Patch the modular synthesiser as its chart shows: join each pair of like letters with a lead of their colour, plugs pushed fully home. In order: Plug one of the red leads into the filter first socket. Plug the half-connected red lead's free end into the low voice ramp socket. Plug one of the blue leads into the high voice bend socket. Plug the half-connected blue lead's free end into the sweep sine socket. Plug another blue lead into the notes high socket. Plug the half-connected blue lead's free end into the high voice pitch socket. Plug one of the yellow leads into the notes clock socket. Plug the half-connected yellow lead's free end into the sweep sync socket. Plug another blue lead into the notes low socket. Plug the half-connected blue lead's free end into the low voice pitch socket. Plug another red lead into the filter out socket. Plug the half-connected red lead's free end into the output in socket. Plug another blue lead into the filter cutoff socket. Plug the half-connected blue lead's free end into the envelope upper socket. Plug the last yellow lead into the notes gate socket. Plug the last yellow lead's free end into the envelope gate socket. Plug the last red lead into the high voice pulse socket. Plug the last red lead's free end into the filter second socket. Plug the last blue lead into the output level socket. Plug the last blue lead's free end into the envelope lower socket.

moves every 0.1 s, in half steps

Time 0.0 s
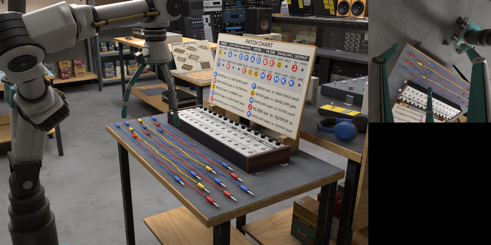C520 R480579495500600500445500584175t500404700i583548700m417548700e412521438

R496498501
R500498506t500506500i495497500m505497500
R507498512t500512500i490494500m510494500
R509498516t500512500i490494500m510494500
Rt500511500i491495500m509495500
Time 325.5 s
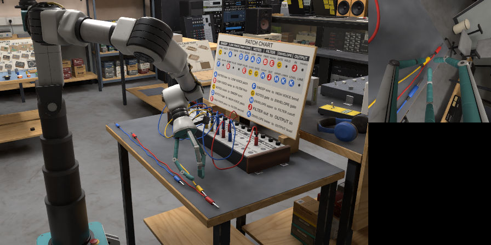C520 R508639514524573436432466435026t500481699i517510699m483510699e475527494

R504534479500494500500
R505534485
R507524495
R512512504
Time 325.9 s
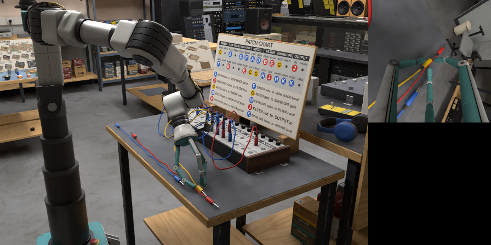C520 R509645511526573437433466434026t500481699i517510699m483510699e475530494

R516504508
R517502510
R512504508
R504508505m500499500
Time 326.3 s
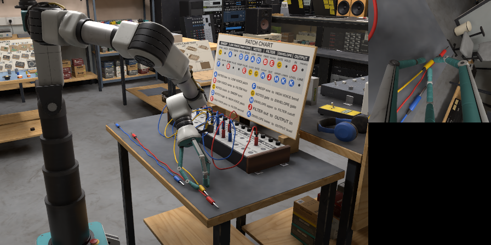C520 R512646512526573437434466433026t500481699i517510699m484511699e476531496

R501508502
R498508501t500503500i498499500m501497500
R497508499t500505500i496498500m502496500
R494506496
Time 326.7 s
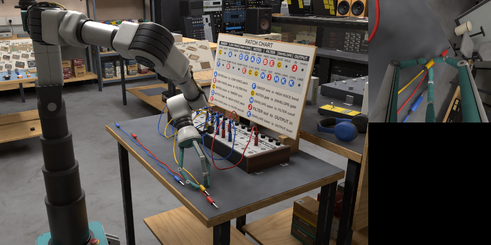C520 R512647513526573437433466433021t500485699i515509699m487512699e476531497

R494504496t500504500i496498500m501495501
Rt500504500i496498500m500495501
Ri496498500m500495501
Rt500498500i496498500m496498501
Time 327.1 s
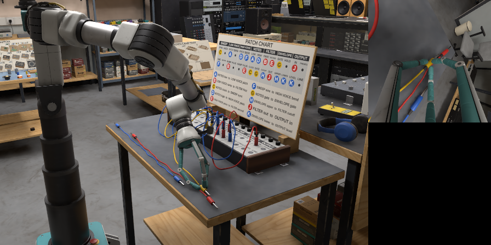C520 R511647513526573437434466433012t500489699i510506699m490510699e476531496

Rt500498500i496498500
Rt500501500i500499500m498497500
Rt500505499i495497498m503494499
hold
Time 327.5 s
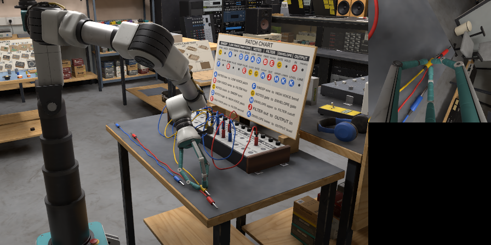C520 R511647512526573437434466433012t500488699i510505700m490510699e476532496

R499500498
R497496499
R497492499
R497486499
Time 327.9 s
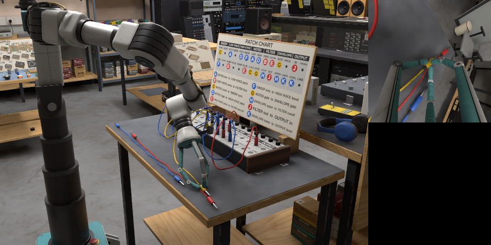C520 R511647512526573437434466433010t500489699i508504699m490509699e476531496

R497486499
R498488501
hold
hold
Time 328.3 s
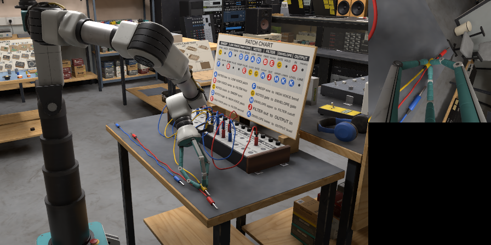C520 R512646512526573437434466433009t500489699i506503698m489509699e476530495

hold
R497476510
R497452520
R501422534508502503500
